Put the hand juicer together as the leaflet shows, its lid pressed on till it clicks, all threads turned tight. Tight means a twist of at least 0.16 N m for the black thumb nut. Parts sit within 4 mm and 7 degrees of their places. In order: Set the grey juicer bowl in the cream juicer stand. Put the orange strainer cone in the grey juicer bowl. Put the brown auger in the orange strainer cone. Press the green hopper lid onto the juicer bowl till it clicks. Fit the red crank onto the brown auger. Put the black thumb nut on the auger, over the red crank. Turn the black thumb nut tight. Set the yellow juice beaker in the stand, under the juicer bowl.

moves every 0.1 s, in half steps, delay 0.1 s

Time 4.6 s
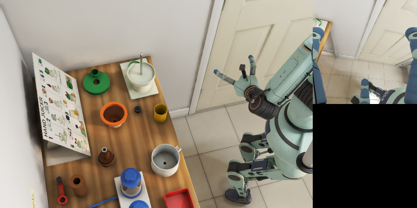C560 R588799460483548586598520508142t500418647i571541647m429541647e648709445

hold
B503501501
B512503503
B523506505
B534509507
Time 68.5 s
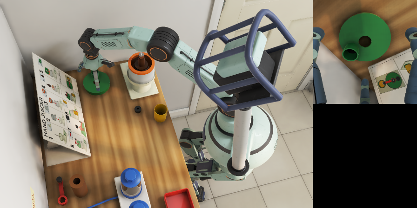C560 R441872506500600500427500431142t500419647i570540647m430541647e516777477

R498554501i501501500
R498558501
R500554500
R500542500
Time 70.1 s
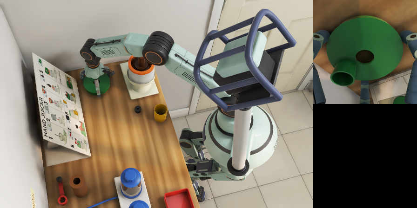C560 R440888506500600500427500431128t500428646i562536647m438536647e512785478

Rt500503500i496497500m504498500
Rt500500501i498499500m501499500
Rt500510502i485492502m514492502
Rt500521502i472484501m528484501
Rt500530501i462478498m538479498
hold
R500488500499504498500m537479498
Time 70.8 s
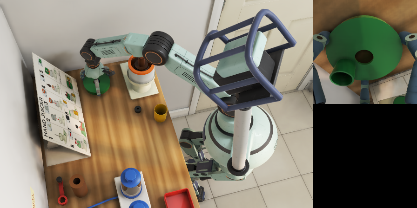C560 R440888506500600500427500431121t500431647i559534647m441534647e512785478

R500468500499508498500
R504442500500520500500
R511416500500544500500
R517398500500564500500
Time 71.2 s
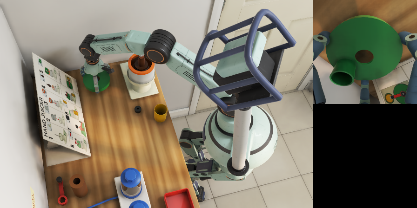C560 R441879506500600500419501441121t500431647i559534647m441534647e514781477

R523398499500574500500
R528404500500580500500
R532412498500582500500
R534420499499582498500
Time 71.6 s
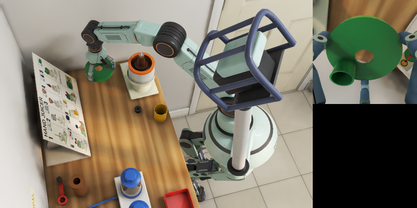C560 R447857506500600500400500494121t500431647i559534647m441534647e522768475

R534424499499582498500
R537428500499584498500
R540430499500584500500
R540432499500582500500
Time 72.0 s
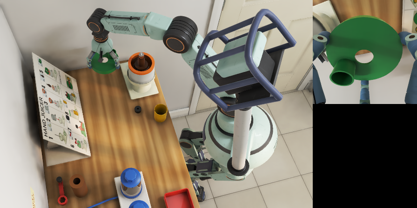C560 R456839506500600500421500561121t500431647i559534647m441534647e533755472

R542434498499582498500
R548434500499582498500
R552436501500582500500
R558440498500584500500
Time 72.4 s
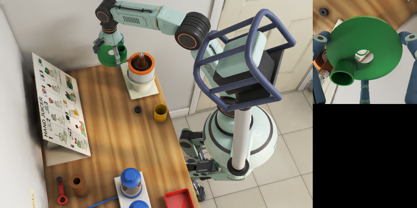C560 R466824506499600500470500596121t500431647i559534647m441534647e543747468

R564442498499584498500
R573450499499580498500
R586460500499582498500
R590486498499576498500
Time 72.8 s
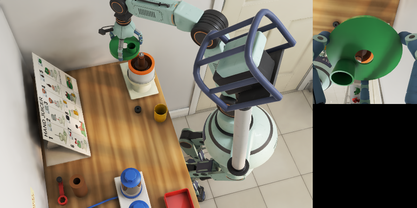C560 R482813506499600500533501595121t500431647i559534647m441534647e557739463

R585520498499568498500
R559544498501552497500
R526548500501528497500
R506544500500512500500
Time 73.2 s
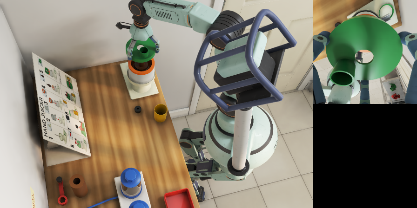C560 R495821505500600500566500575121t500431647i559534647m441534647e565736459

R500538500
R500528500t500528501i463477498
hold
R500502500
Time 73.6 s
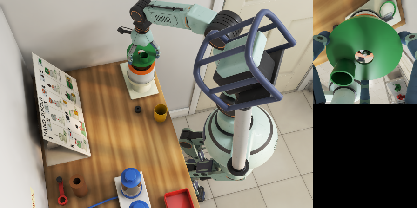C560 R495827505499600500567501574121t500430647i559534647m441534647e564736460

hold
hold
R499508503
R500520504500502500500
R499530503
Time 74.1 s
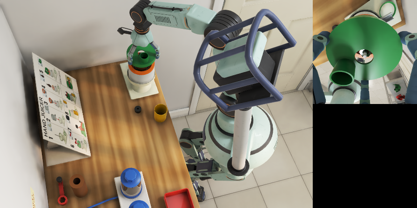C560 R495829506499600500568501574121t500430647i559533647m442534647e563736460

R498538501500502500500
R500542500
R500542500
R500538500
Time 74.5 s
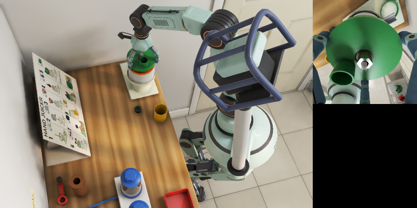C560 R495837506500600500568501573121t500430647i559533647m442534647e560738462

R500534500
R500528500
R500522500
R502518499
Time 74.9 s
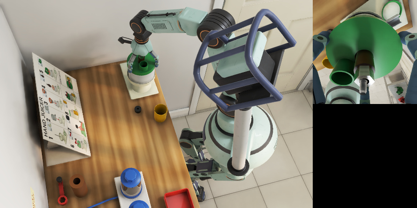C560 R495844506500600500568501573121t500430647i559533647m442534647e558739464

R500516500
R500520500
R500524500i462479498
R500528500
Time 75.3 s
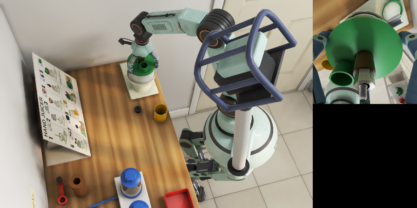C560 R495845506499600500568501573121t500430647i559534647m441534647e558739464

R500530500
R500530500
R500530500
hold
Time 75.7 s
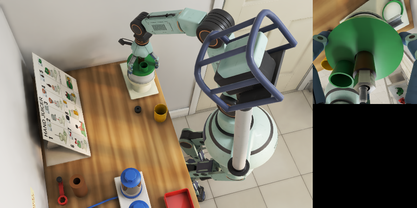C560 R495845506499600500568501573121t500431647i559534646m441534647e557739464

hold
R500520500
R500510500
R500502500
R500496500
hold
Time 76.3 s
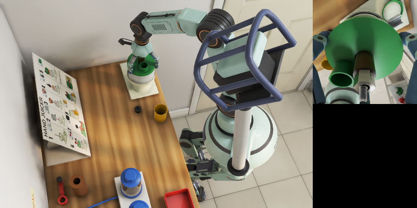C560 R495845506499600500568501573121t500430647i559534647m442534647e558739464

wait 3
R500496500t500514502i481489502m519489502
R500494500t500499500i500500501m500500501
Rt500498500i502501500m498501500
R500492500t500496500i503502500m497502500
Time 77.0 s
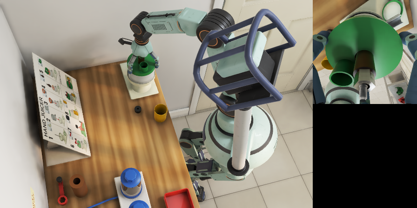C560 R495844506499600500568501573124t500429647i560535647m440534647e558739464

R500476500t500491500i508505500m492505500
R500460500t500490499i510505499m490506499
R500454500t500494500i507503500
R500454500i502501500
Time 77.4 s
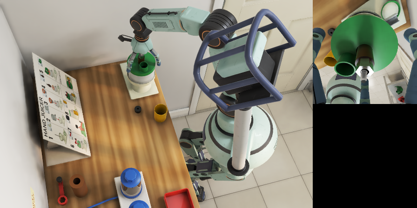C560 R495837506499600500568501573142t500418646i571541646m430540646e561737462

R500470500
Rt500501500
hold
hold
R500480500t500511500i490494500m511494500
